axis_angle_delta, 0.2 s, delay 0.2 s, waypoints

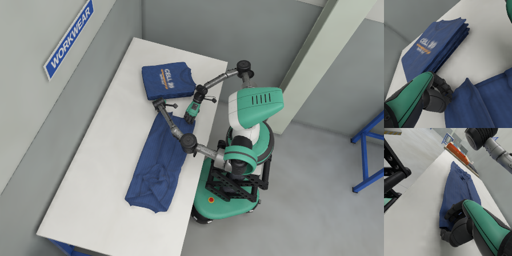R 372 -147 836, 2 9 -100, 18 98 9, 27, tips 15 28 124, 21 68 125, 4 70 125, -12 69 122, -28 71 110. L 583 -146 836, -3 12 -99, -14 98 13, 0, tips 16 -47 121, 21 -58 126, 4 -56 125, -13 -51 122, -28 -53 110. Base. Camera 311 1032 2623, 2 -53 -85, -96 -24 12

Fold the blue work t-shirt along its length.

right position: 0.1 0.4 -0.2; rotation: 1.00 -0.08 0.00 1.1; gripper: 2.0; thumb: 0.0 0.3 0.0; index: 0.0 -0.5 0.0; middle: 0.0 -0.4 0.1; ring: 0.0 -0.5 0.0; little: 0.1 -0.6 0.0
left position: 0.1 0.1 -0.3; rotation: 0.89 0.35 0.27 0.2; gripper: 0.0; thumb: 0.3 -1.9 -1.0; index: -0.1 1.8 -0.8; middle: 0.0 0.7 -0.3; ring: 0.0 -0.1 0.0; little: 0.0 0.0 0.0
